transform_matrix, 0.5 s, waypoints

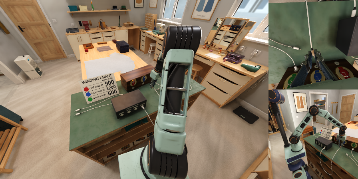R 551 -213 999, 14 6 -99, -38 92 0, 11. Camera -1 113 1558, 69 -19 -70, -27 -96 0
matrix: -0.912 -0.384 0.144 0.551 -0.379 0.923 0.061 -0.213 -0.157 0.001 -0.988 0.999; gripper: 0.011

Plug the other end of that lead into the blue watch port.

matrix: -0.945 -0.290 0.151 0.629 -0.287 0.957 0.043 -0.185 -0.157 -0.003 -0.988 0.969; gripper: 0.000
